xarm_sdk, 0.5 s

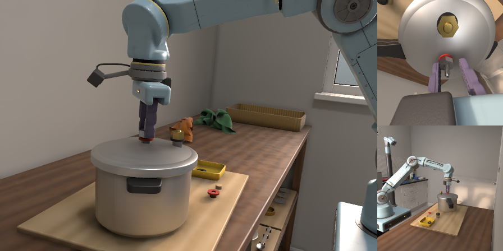R 550 314 193, 1 0 -100, -73 68 -1, 34. Camera 220 852 335, 40 -89 -21, -90 -42 8
arm.set_servo_cartesian([549.9, 313.6, 193.2, -179.5, 0.4, -133.1])
arm.set_gripper_position(402)

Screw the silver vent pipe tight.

arm.set_servo_cartesian([557.2, 325.0, 194.0, -179.5, -0.1, -76.8])
